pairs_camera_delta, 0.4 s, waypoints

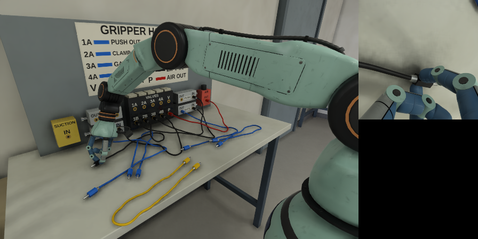R -293 150 695, -18 98 4, -48 -5 -88, 19, tips 0 28 100, 12 3 143, -12 4 143. Base. Camera 413, -1 -93 -37

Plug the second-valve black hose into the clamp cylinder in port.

position x=+0 y=-18 z=-7 grip=-15 thumb thumb_x=+0 thumb_y=+0 thumb_z=+2 index index_x=-15 index_y=-2 index_z=-8 middle middle_x=+15 middle_y=-2 middle_z=-8 | base forward=+0 left=+0 turn_left=+0.0
